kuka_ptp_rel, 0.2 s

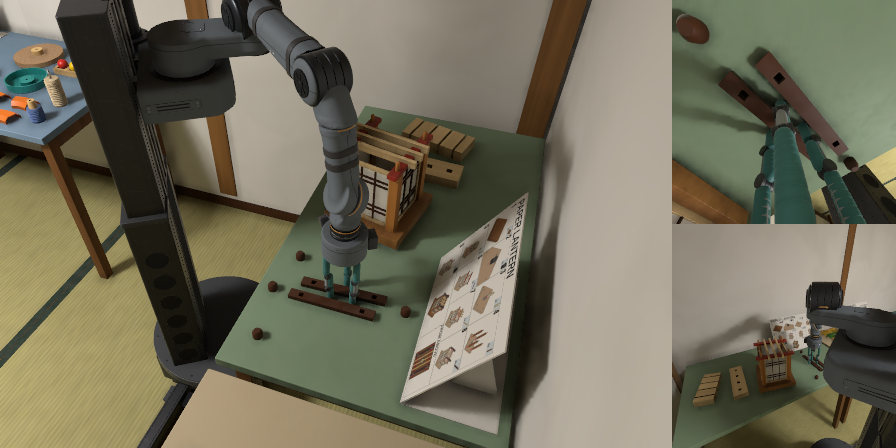R joints 3 69 87 81 -5 14 -43, 331 -361 15, 0 0 -100, -52 -85 0, 46. Torso joints 912. Base. Camera 115 -1142 999, 18 70 -69, 97 -24 0

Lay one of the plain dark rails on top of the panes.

PTP_REL {A1 0.00, A2 0.08, A3 0.06, A4 0.02, A5 -0.05, A6 -0.07, A7 0.00}
GRIP(5.8)
